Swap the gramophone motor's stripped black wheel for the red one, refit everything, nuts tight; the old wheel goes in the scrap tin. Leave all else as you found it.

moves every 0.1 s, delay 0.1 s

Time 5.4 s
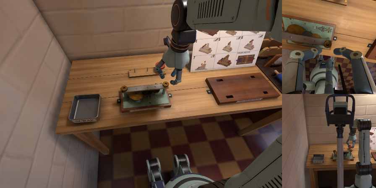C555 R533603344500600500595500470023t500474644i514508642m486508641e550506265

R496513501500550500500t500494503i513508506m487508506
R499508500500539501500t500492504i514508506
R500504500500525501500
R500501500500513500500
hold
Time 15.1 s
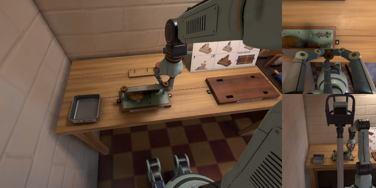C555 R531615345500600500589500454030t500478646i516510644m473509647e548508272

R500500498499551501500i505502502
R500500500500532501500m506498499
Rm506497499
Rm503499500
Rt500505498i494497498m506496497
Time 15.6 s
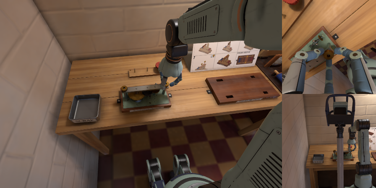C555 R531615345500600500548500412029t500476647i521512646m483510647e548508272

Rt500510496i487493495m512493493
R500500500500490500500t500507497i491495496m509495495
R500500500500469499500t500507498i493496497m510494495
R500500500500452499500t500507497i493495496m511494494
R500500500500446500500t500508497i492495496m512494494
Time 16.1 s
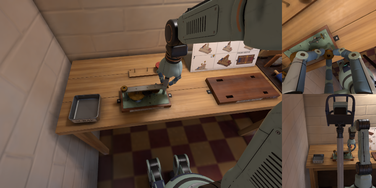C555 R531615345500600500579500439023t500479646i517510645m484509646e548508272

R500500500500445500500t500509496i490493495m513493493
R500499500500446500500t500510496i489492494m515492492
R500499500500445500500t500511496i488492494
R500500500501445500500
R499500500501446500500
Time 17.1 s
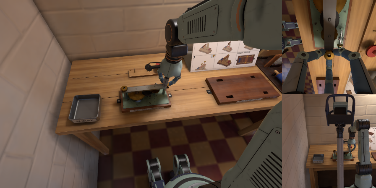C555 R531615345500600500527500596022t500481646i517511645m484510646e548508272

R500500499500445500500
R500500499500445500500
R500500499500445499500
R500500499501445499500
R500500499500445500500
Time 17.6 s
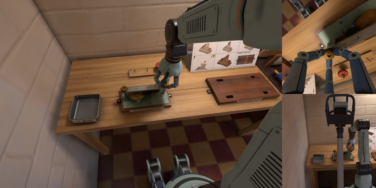C555 R531615345500600500432500573022t500481646i516511645m484510646e548508272

R500500499500446500500
R500500499500446500500
R500499499500446499500m517492491
R501500499501445499500
R501500499501445500500
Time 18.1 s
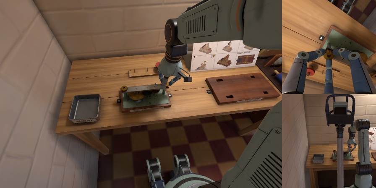C555 R531615345500600500402500479022t500481646i516511645m484509646e548508272

R501499499500446500500
R501500499500445499500
R501500499500445499500t500505498i494495497m509496496
R501499499500446500500t500501500i499499500m501500500
R501500500500456500500t500498500i502501500m498501500
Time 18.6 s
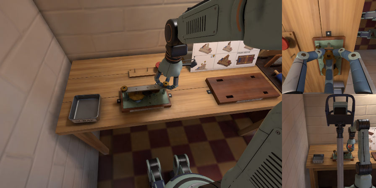C555 R531615345500600500477500403024t500479646i516511645m483509647e548508272

R500500500500477500500t500497500i503502500m498502500
R500500500500494500500
R500500500i501501500
Ri501500501m498502500
R500500500500510500500t500499500i502500501
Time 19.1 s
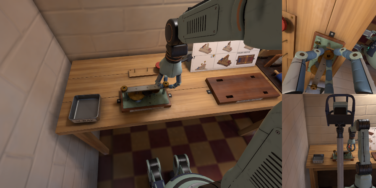C555 R531615345500600500497500400030t500477646i519513645m481511647e548508272

R500500500500532500500m498501500
R500500500500549500500t500499500i502500501
R500500500500554500500
R500500500500554500500
R500500500500554501500i501500500
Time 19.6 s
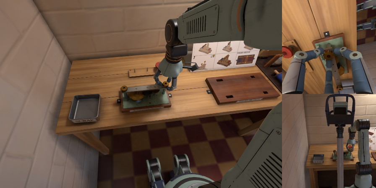C555 R531615345500600500425500434033t500475646i521513647m479512647e548508272

R500500500500555501500
R500500500499555500500
R500500500499555500500
R500500500500555501500
R500500500500554501500
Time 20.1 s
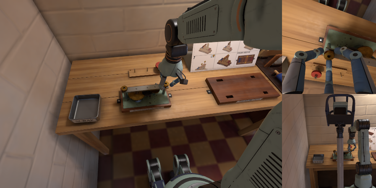C555 R531615345500600500405500531033t500475646i522513647m479512647e548508271

R500500500499555500500
R500500500499554500500
R500500500500554500500
R500500500500553500500
R500500500500554501500
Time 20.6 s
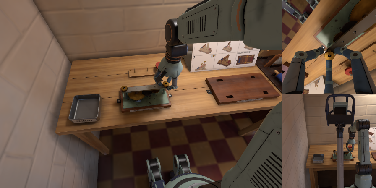C555 R531615345501600500468500595033t500475646i522513647m479512647e548508272

R500500500500555501500
R500500500500554500500
R500500500500554500500
R500500500500553501500
R500500500500555501500
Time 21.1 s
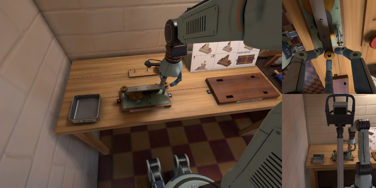C555 R531615345500600500571500570033t500475646i522513647m479512647e548508272

R500500500499555500500
R500500500499553500500
R500500500500555500500
R500500500500554500500
R500500500500554500500
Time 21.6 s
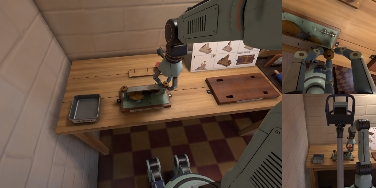C555 R531615345500600500599500484033t500475646i522513647m479512647e548508272

R500500500500554500500t500504500i496497500m505497500
R500500500500555501500
R500500500500544501500t500504500i496498500
R500500500500522500500t500499500i496498500m505497500
Rt500499500i496498500m501500500
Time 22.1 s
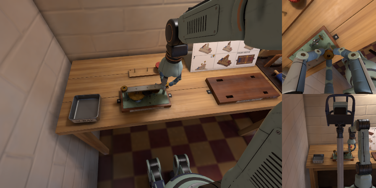C555 R531615345500600500549500413026t500478647i518510647m482510647e548508272

Rt500501500i499500500m502499499
Rt500507498i493496497m508495496
R500500500500489500500t500509497i491495495m511493495
R500500500500468500500t500509496i489494494m512493494
R500500500500452500500t500509496i489493494m513493493
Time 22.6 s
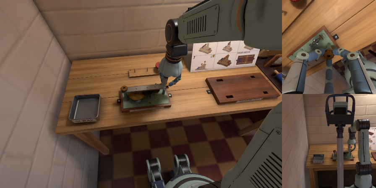C555 R531615345500600500559500419023t500479647i516510647m484509647e548508272

R500500500500447499500t500510496i488493494
R500499500501446499500t500511496i487492493m515492492
R500499500501446500500t500512495i485491492m516491491
R500499500500446500500i484491491m517491490
R500499500500445500500t500512494m517491491
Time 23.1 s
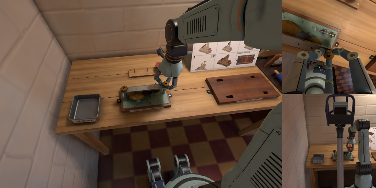C555 R531615345500600500600500506022t500480646i516509646m484509646e548508272

R499500499500446500500
R500499499500446500500
R500499499500445499500
R500499499501446499500
R500499499500446500500
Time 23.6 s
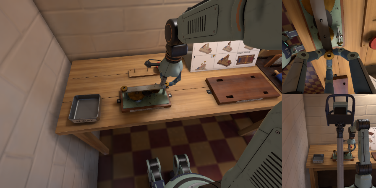C555 R531615345500600500536499593022t500481646i516510646m485510647e548508271

R500499499500446500500
R500499499500446500500
R500499499500445500500
R500499499500446499500
R500499499500446499500
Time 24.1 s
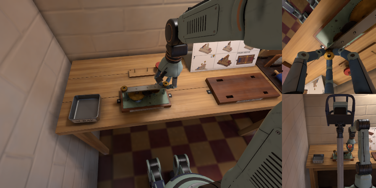C555 R531615345500600500439500580022t500481646i516510646m484510647e548508272

R500499499500446500500
R500499499500446500500
R501499499500445500500
R501499499500445499500
R500499499501446499500
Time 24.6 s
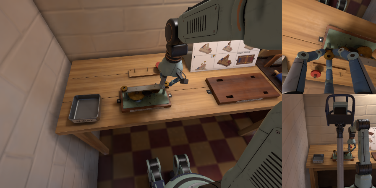C555 R531615345500600500401500489022t500481646i516510646m484510647e548508272

R500499499501446500500
R501499499500446500500
R501499500500446499500
R501499500500445499500t500506498i492494496m510495495
R501499499500446500500t500501500i499499500m501499500
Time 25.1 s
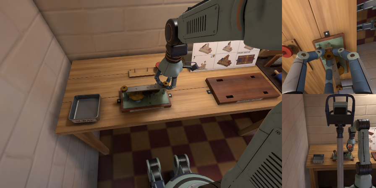C555 R531615345500600500449500414022t500480646i516510646m484510647e548508272

R500500500500456500500t500498500i502501500m498501500
R500500500501477500500t500496500i503502500m497502500
Rt500497499i503502499
R500500500500499500500i502501500
R500500500t500501500i503501500m497502500
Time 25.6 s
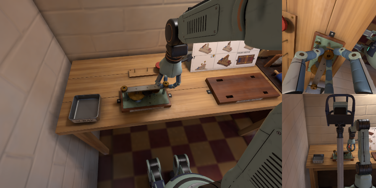C555 R531615345500600500497500400030t500476646i519512646m480511647e548508272

Rt500500501
R500500500500511500500t500499501
R500500500500532500500
R500500500500548500500m500500499
R500500500500553500500
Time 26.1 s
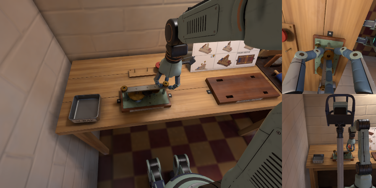C555 R531615345500600500457500410034t500475647i521513646m478513647e548508271

R500500500499554501500
R500500500499554501500
R500500500500555500500
R500500500500555500500
R500500500500554500500
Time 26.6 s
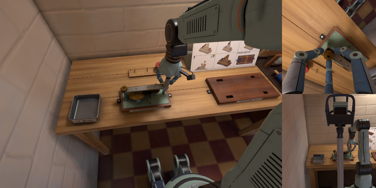C555 R531615345500600500402500480034t500475647i521513646m478513646e548508271

R500500500499554500500
R500500500499554501500
R500500500500554501500
R500500500500554500500
R500500500500553500500
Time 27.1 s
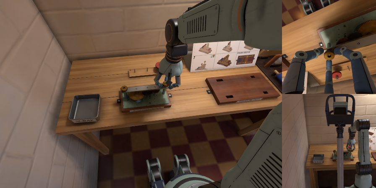C555 R531615345500600500440500580034t500475647i521513646m478513646e548508272

R500500500500554500500
R500500500500554501500
R500500500500555501500
R500500500499555501500
R500500500499554500500
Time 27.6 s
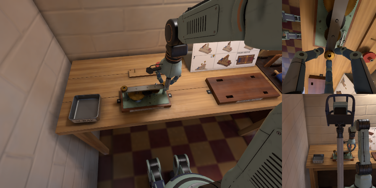C555 R531615345500600500529500596034t500475647i521513646m478513646e548508272

R500500500500554500500
R500500500500554500500
R500500500500554501500
R500500500500553500500
R500500500500555500500
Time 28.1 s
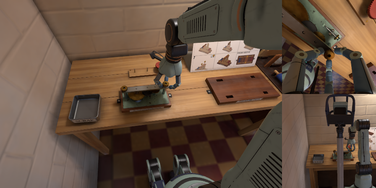C555 R531615345500600500597500525034t500475647i521513646m478513646e548508272

R500500500500554500500
R500500500500554501500
R500499500500555501500t500505500i497497500m503498500
R500499500499554500500
R500500500499544500500t500505500i496498500m503498500
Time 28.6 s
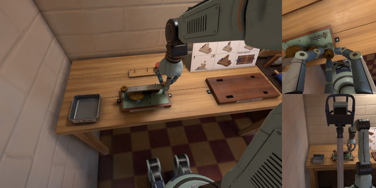C555 R531614345500600500564500423029t500478647i519511646m480512646e548508272

R500501500500523500500t500500499i496498500m504498500
Rt500500499i500501500
Rm504498500
Rt500504499i496498499m502499499
R500500500500489500500t500509497i491494496m507496496
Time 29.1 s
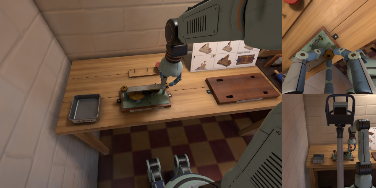C555 R531615345500600500547500412026t500478646i518511646m483510647e548508272

R500500500500468500500t500507498i492495497m506497497
R500500500500453500500t500508497i492494496m508496496
R500499500500446500500t500509497i490493495m509495496
R500499500501445500500t500510496i489492494m511494495
R500500500501445500500t500511495i487491493m512493494
